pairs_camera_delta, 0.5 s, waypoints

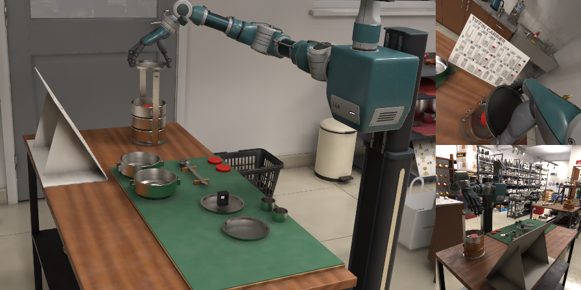R -236 -280 2057, -8 95 31, -95 2 -30, 96, tips 14 -19 119, 21 113 120, 4 114 120, -12 111 119, -28 108 99. Base. Camera 737, 5 -94 -34

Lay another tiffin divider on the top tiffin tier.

position x=-4 y=+66 z=+24 rotation rx=-0.2 ry=+0.0 rz=-0.2 thumb thumb_x=+0 thumb_y=+15 thumb_z=+4 index index_x=-1 index_y=-9 index_z=+3 middle middle_x=+1 middle_y=-5 middle_z=+1 ring ring_x=+1 ring_y=-4 ring_z=+1 little little_x=+0 little_y=+1 little_z=+0 | base forward=+0 left=+0 turn_left=+0.0
